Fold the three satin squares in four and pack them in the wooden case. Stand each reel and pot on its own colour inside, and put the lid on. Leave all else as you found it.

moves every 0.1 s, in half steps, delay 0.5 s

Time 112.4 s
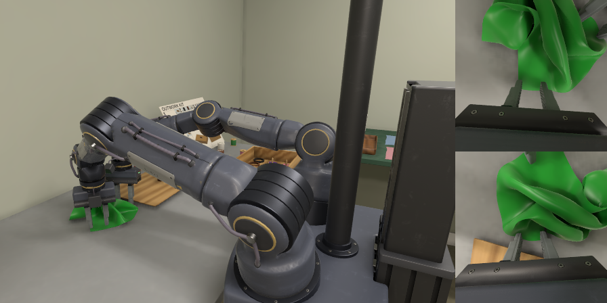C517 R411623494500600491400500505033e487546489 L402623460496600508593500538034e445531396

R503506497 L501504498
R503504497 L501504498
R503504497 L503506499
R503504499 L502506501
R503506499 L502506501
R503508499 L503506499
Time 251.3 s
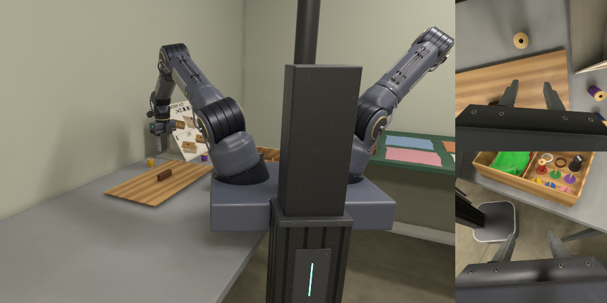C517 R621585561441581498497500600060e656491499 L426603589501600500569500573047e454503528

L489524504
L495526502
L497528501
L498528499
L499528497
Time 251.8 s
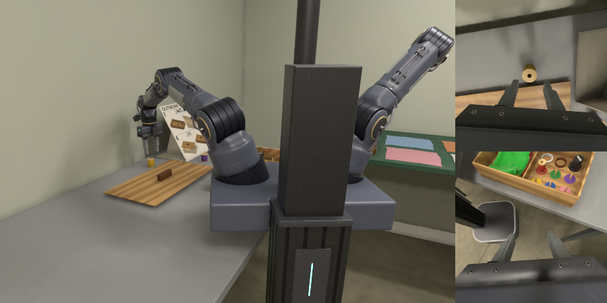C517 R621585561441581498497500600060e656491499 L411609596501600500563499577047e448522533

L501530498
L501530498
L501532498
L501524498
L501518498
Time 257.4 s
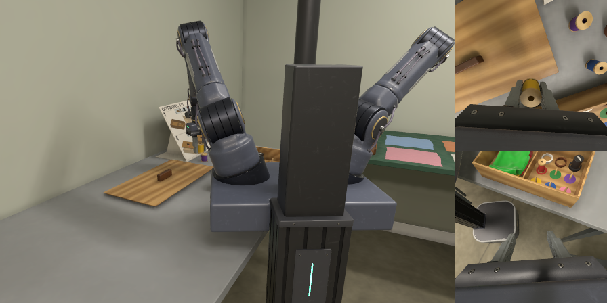C517 R622585561441581498497500600060e656491499 L473601575499600500582500557032e472484522

L611500487500516500500
L606502489500516500500
L601500491501514498500
L596500493501514498500e546514510
L589500492500514500500
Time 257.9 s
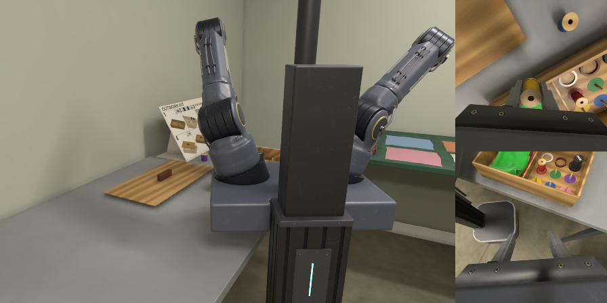C517 R622585561441581498497500600060e656491499 L502601572500600500589500545032e487482524

L578500494500514500500
L576500493501516498500
L564502494501516498500
L553502495500514500500
L542502495500512500500
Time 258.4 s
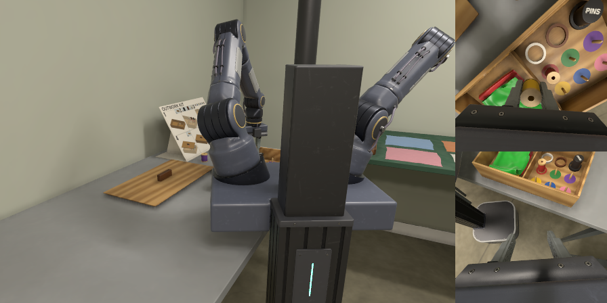C517 R622585561441581498497500600060e656491499 L530602569499600500594500533032e503483526

L531504494500510500500
L524512496
L521522497
L517532497
L512534497
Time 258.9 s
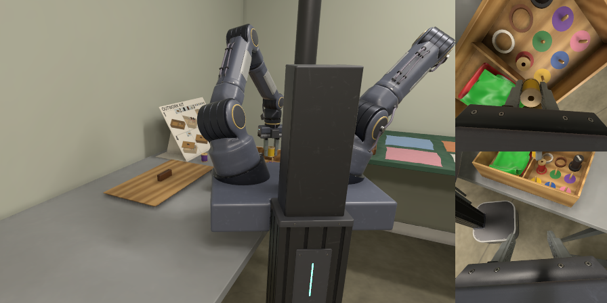C517 R622585561441581498497500600060e656491499 L548602568499600500598501520032e513487527

L508532497
L503522497
L501510498
hold
hold
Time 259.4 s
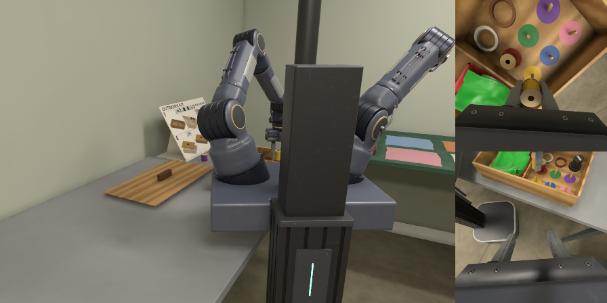C517 R622585561441581498497500600060e656491499 L555607568499600500599501516032e518491529

hold
hold
L496498498
hold
hold
L496500498
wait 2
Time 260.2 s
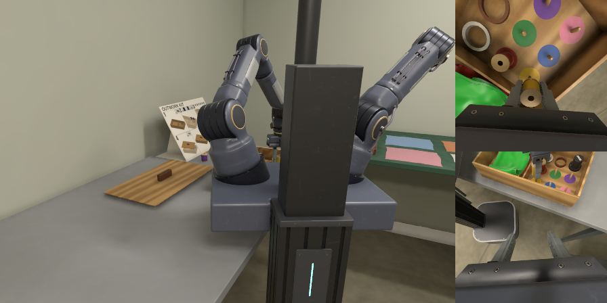C517 R622585561441581498497500600060e656491499 L557612568499600500599501516032e521494530

L497500497
L498504495
L496508494499500497500
L496510494
L497510497
L499508497
L498508499
L498510499
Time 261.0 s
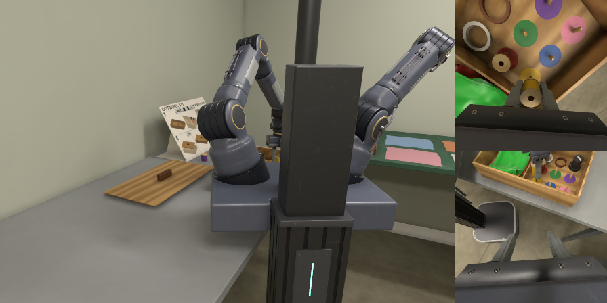C517 R622585561441581498497500600060e656491499 L556613567499600500599501516032e520494531

L499512497
L499510497
L499510497
L497510497
L497510497
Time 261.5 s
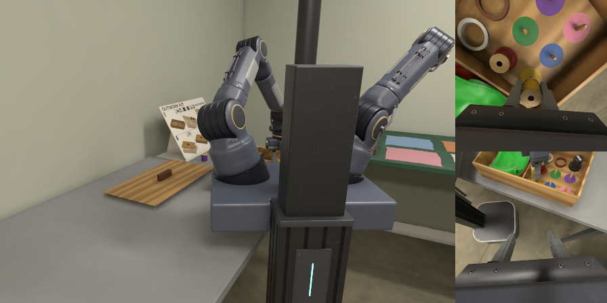C517 R622585561441581498497500600060e656491499 L556615567500600500599500516032e520496532

L497510497
L499510497
L499512497
L499512497
L499510497
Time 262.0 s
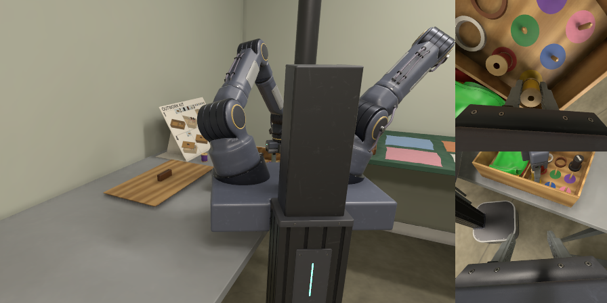C517 R622585561441581498497500600060e656491499 L556618567500600500599500516032e521498533

L499510497
L499510497
L499510497
hold
L499498497
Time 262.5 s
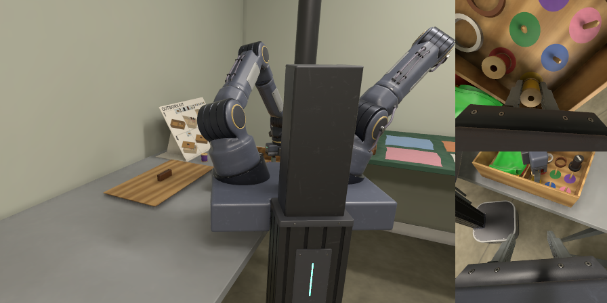C517 R622585561441581498497500600060e656491499 L556622567500600500599500516032e522500534

hold
hold
hold
hold
hold
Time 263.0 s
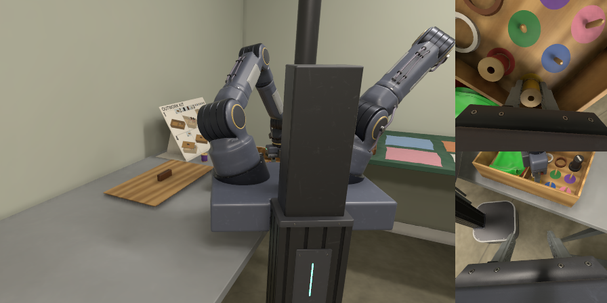C517 R622585561441581498497500600060e656491499 L556623567500600500599500516032e523501534

L499498497500500500512
hold
hold
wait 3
L498490499
L496478498
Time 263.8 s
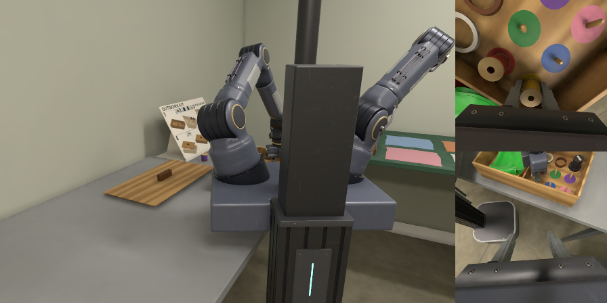C517 R622585561441581498497500600060e656491499 L556623567500600500599500516040e523501534

L498462499
L498452499
L499448497500502500500
L496446498
L497444501502508501500
L499442508502514501500
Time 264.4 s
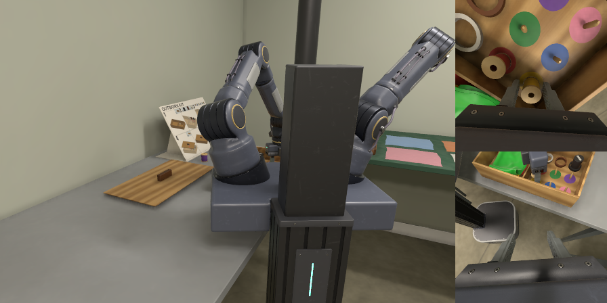C517 R622585561441581498497500600060e656491499 L556621567500600500599500516044e522500533

L502442521500520500500
L502442534500522500500
L500450533500520500500
L499462526500514500500
L499480513
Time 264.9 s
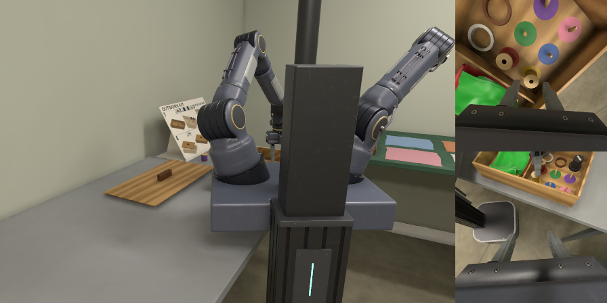C517 R622585561441581498497500600060e656491499 L556607567500600500599500512044e519491529

hold
hold
hold
hold
hold
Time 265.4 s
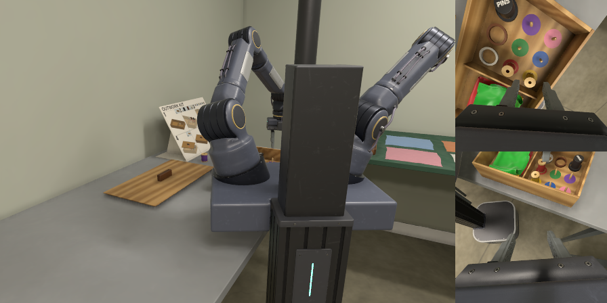C517 R622585561441581498497500600060e656491499 L556595575500600500600500496044e514489528

L498500499
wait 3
B500499502
B502494508
B504488517
L501500498 B506481527
B508475536
B510469545
B512464552
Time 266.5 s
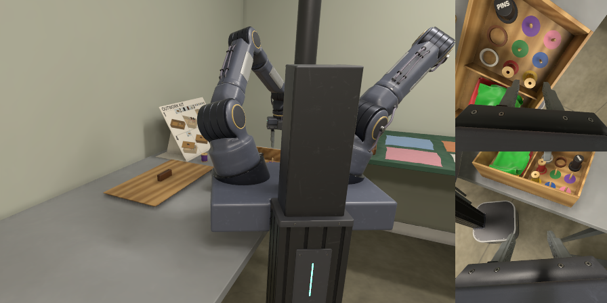C517 R622585561441581498497500600060e656491499 L556595575500600500600500496044e514489528

B514459560
B516455566
B518451572
B519448576
B520444582
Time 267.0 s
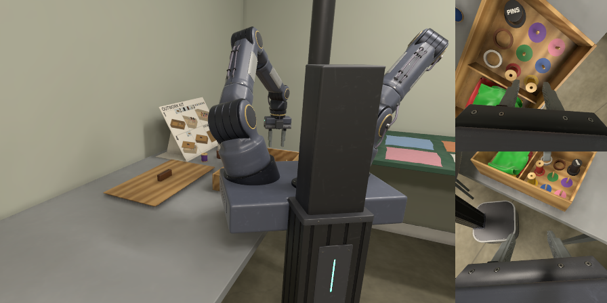C517 R620585572442581492486500599060e660491514 L554595579500600500600500507044e516489528

B521442585
B521442585
B522442586
B522442586
B521443583
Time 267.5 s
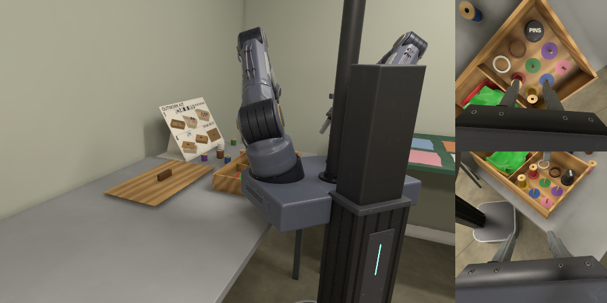C517 R612585597445581478463500593060e665491550 L546595588500600500595500531044e522489530

B521443583
B520447578
B518452571
B516454568
B514458562
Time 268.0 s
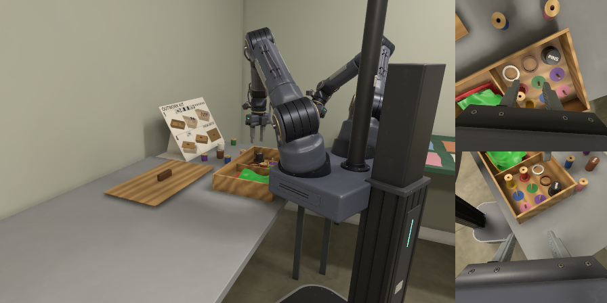C517 R594586624455581463437500577060e658491596 L534595596500600500582500558044e528489533

B512463554
B511468546
B508474537
B506481527
B504487519
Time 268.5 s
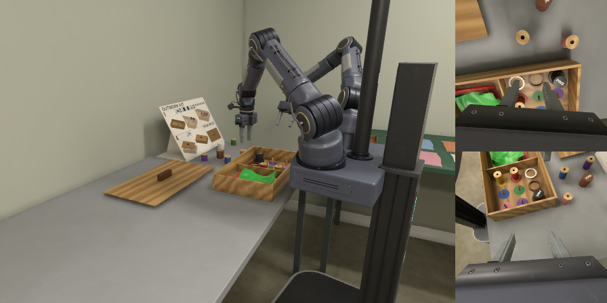C517 R571585643466581452418500557060e641491633 L521595599500600500563500578044e533489537

B502494509
hold
hold
hold
hold
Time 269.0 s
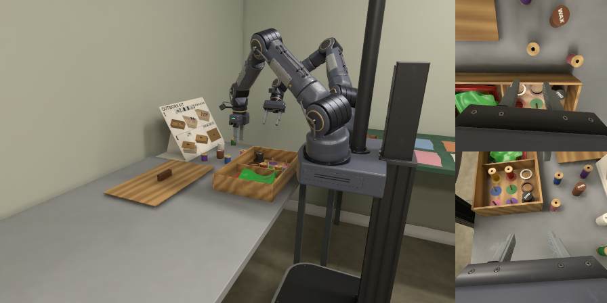C517 R556585651474581447410500544060e627491651 L514595599500600500550500587044e535489540

L490508507500508500508
L479518512500516500500
L467530520500526500500
L462538525500532500500
L463542523500536500500
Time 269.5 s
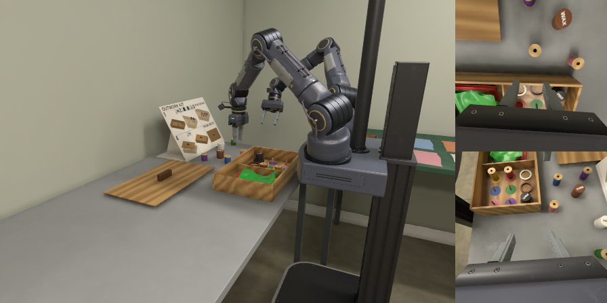C517 R555585651475581447410500543060e626491653 L513595599500600500549500587044e535489540

L472542518502534501500
L479542512502526501500
L485544509500516500500
L491542505500508500500
L495542502500506500500
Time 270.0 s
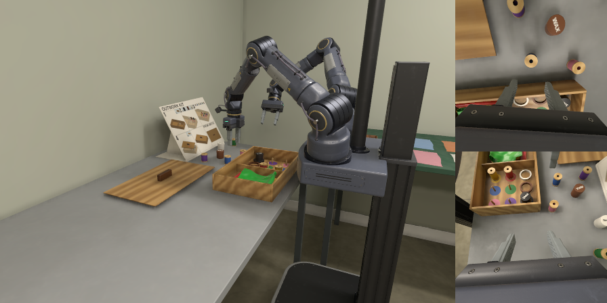C517 R555585651475581447410500543060e626491653 L507601604500600500563500578052e530497544

L498538499
L501538498
L501534498502500501500
L499532497
L499526497
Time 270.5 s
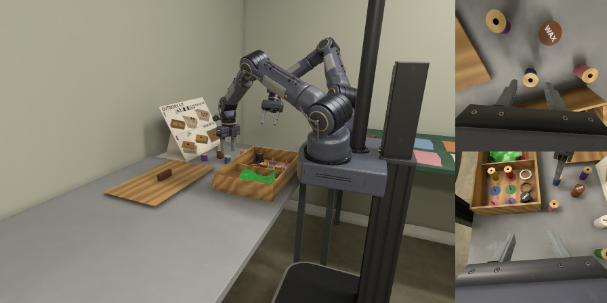C517 R555585651475581447410500543060e626491653 L501612607500600499577500564052e526508548

L501518498
L501508498
L502502496
hold
hold
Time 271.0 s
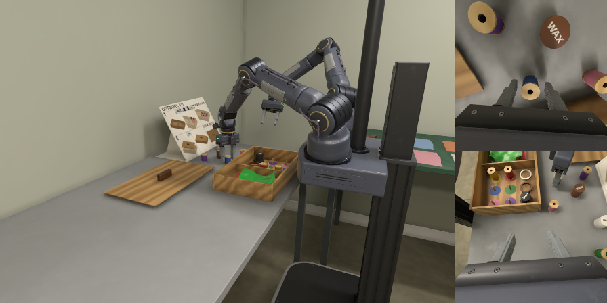C517 R555585651475581447410500543060e626491653 L501622608500600500578500563052e524514550

hold
L501498498
L501498498500500500494
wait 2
L501498498500500500494
hold
L501498498500500500494
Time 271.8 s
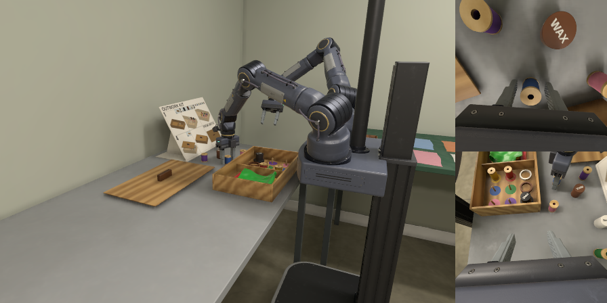C517 R555585651475581447410500543060e626491653 L501625608500600500578500563052e524516551

hold
L501498498500500500494
hold
hold
hold
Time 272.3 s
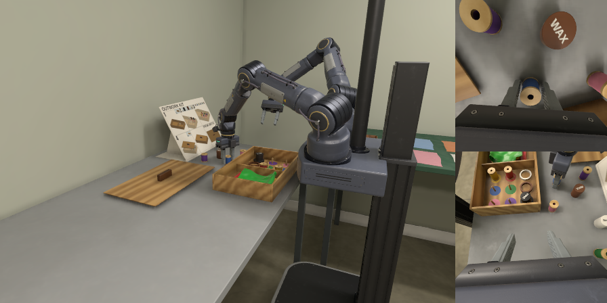C517 R555585651475581447410500543060e626491653 L501625608500600500578500563034e524516551

L502498496502500501494
hold
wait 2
L501484498
L501468498500502500500
L503450497
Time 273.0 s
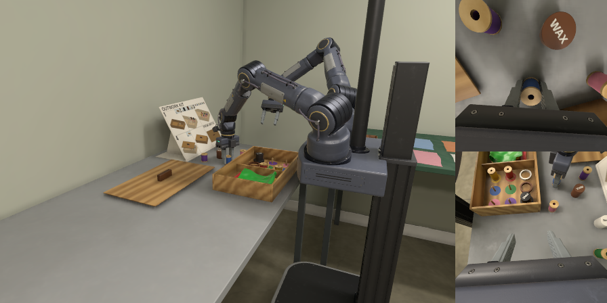C517 R555585651475581447410500543060e626491653 L501625608500600500578500563032e524516551

L504442495500504500500
L507440494498504499500
L510446493498504499500
L525450489500510500500
L541454481500516500500
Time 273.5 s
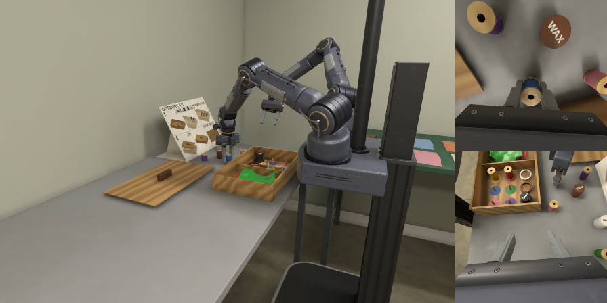C517 R555585651475581447410500543060e626491653 L501621608500600500578500562032e524514550

L564462470500520500500
L583470463500522500500
L591484460500524500500
L593494459498526499500
L594500457498526499500
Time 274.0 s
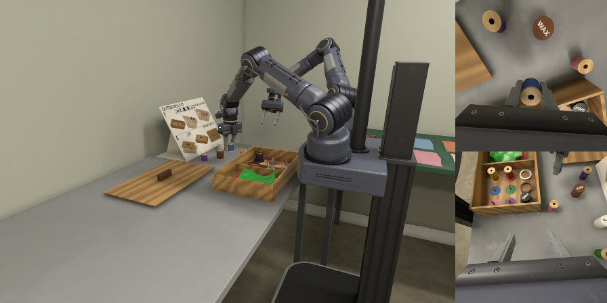C517 R555585651475581447410500543060e626491653 L505607606500600500582500557032e527504546

L600502458501524498500e526470490
L601502456500524500500e529472494
L599504455500524500500e533474500
L593506459500526500500e535478505
L582506465501524498500e532484506
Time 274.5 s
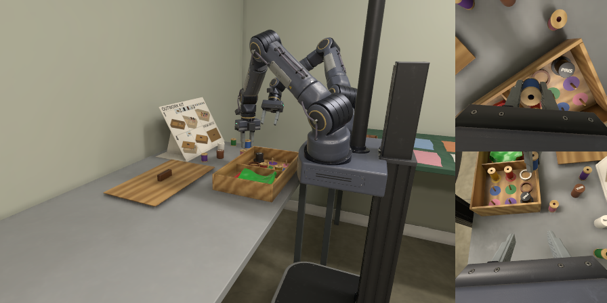C517 R555585651475581447410500543060e626491653 L526602597500600499592501539032e534490541

L569508470499522497500
L553510476498518499500
L540520481500510500500
L531526485500504500500
L520526489
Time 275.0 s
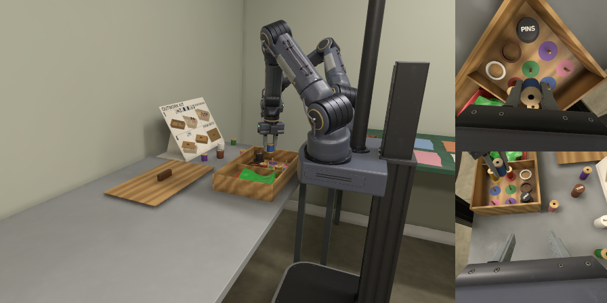C517 R555585651475581447410500543060e625491653 L551603587499600500599501517032e543482540

L511520494
L504512495
L502504496
hold
hold
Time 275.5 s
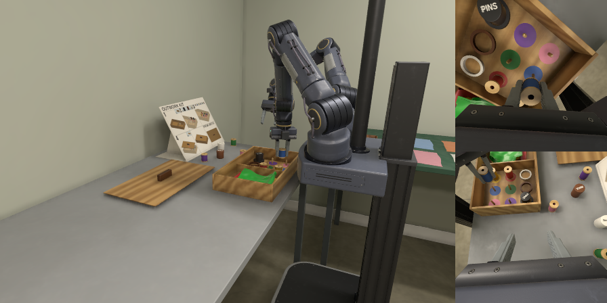C517 R555585651475581447410500543060e625491653 L562608582500600499600500506032e549482544

hold
L501504498
L501508498502500501500
L502510496
L503510497
L501510498
L501510498
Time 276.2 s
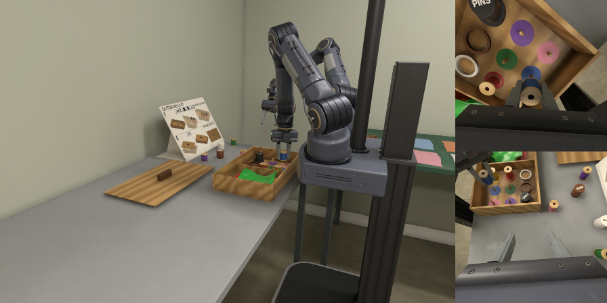C517 R555585651475581447410500543060e625491653 L563610582500600499600500507032e550483546

L501510498
L501510498
L501510498
L501510498
L502510496
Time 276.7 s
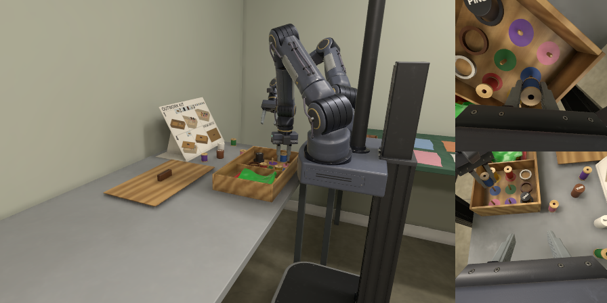C517 R555585651475581447410500543060e625491653 L563613582500600500600500507032e551484548

L502508496
L501508498
L501510498
L501512498
L501510498
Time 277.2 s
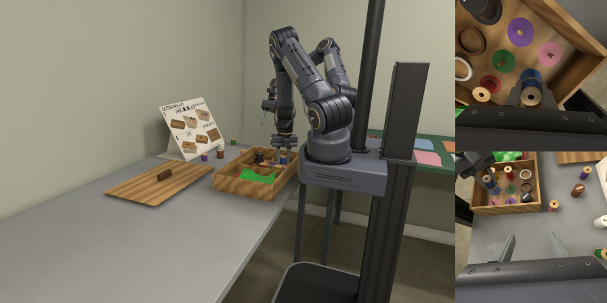C517 R555585651475581447410500543060e625491653 L563616582500600500600500507032e552486551

L501510498
L501510498
L501510498
L501508498
L501508498
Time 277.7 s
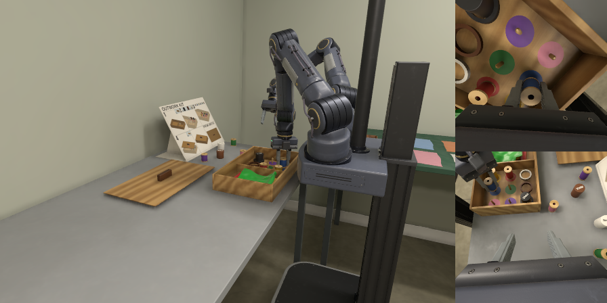C517 R555585651475581447410500543060e625491653 L563619582500600500600500507032e552488553

L499510497
hold
L501498498
hold
hold
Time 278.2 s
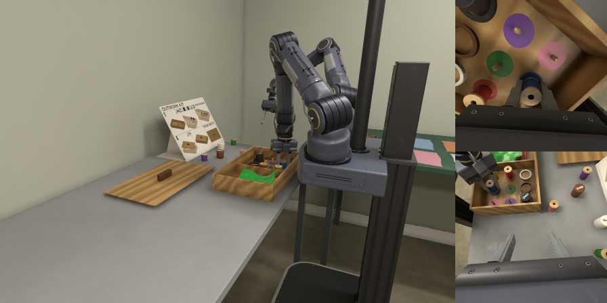C517 R555585651475581447410500543060e625491653 L563622582500600500600500507032e553490555

hold
hold
hold
L500500496500500500513
hold
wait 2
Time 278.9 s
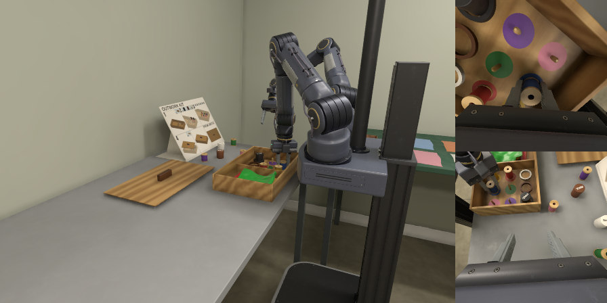C517 R555585651475581447410500543060e625491653 L563622582500600500600500507032e553491555

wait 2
L501486498
L501472498
L501458498
L501452498
L502450496
L500450500501498498500
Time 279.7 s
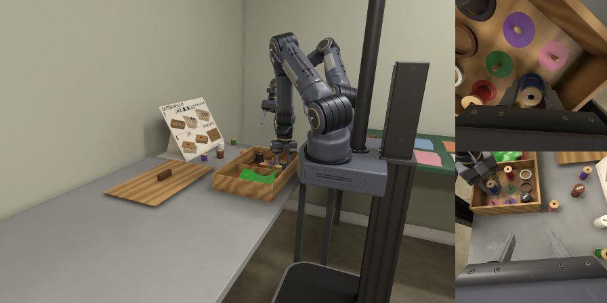C517 R555585651475581447410500543060e625491653 L563622582500600500600500507045e553491555

L485452513501494498500
L471456531500490500500
L455466546500486500500
L448480557500484500500
L439492567500480500500
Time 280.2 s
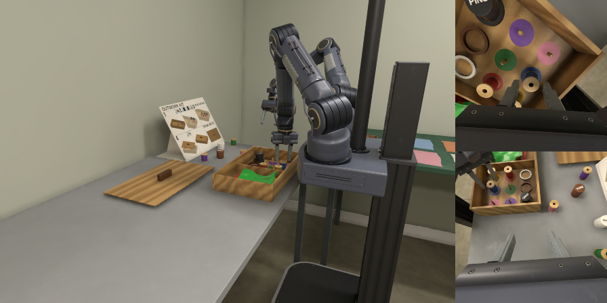C517 R555585651475581447410500543060e625491653 L563611582500600500600500507045e551484548

L436496572502478501500
L433498579502476501500
L432498583500476500500
L432498583500476500500
L436498578502476501500
